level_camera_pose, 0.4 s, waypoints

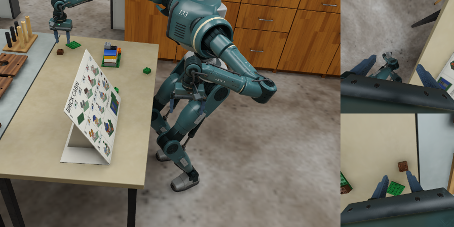R -498 963 1687, 1 100 -1, -100 1 -1, 49. L 150 878 1066, 1 100 0, -100 1 -1, 110. Base. Camera 1802, 6 64 76, 100 -10 0
R376741672501600499400501499049 L537719517501600500400501499110 B500500500

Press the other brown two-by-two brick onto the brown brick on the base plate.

R371749671500600500400500499049 L537719517501600500400501501110 B501500500
